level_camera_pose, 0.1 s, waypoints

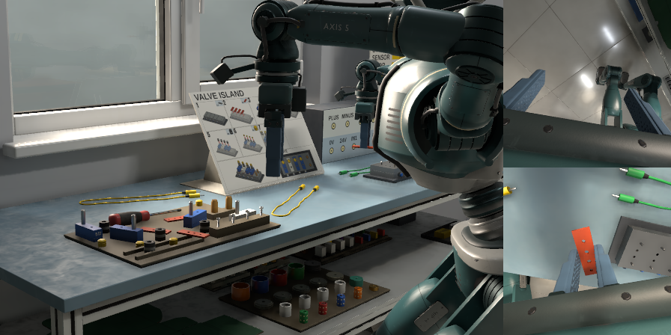R 331 356 2052, -1 100 -2, 33 2 95, 21. L 39 217 1086, 0 100 0, 8 0 100, 110. Base. Camera 475, 0 21 98, 100 -1 0
R583589763499600498533502595021 L510554521500600500508500600110 B500500500

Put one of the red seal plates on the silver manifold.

R601590778499600499556502583000
